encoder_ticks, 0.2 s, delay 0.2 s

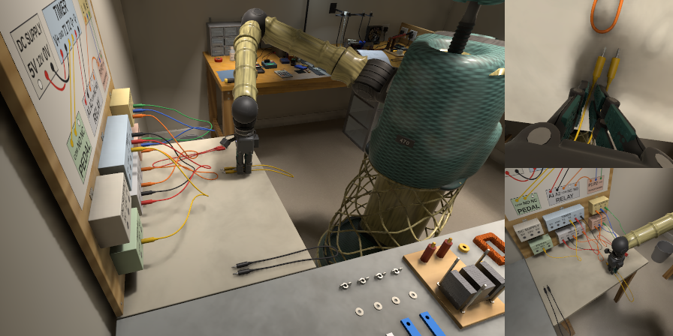R joints 135 66 34 123 -83 -70 81, 590 -381 21, 1 0 -100, -56 -83 0, 13. Torso joints 573. Base. Camera 1171 255 676, -56 -57 -61, -73 69 3
3588,2796,2433,3447,1107,1256,2973,13,573,0,0,2048

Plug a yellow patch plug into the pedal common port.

3584,2791,2430,3447,1100,1261,2978,22,573,0,0,2048
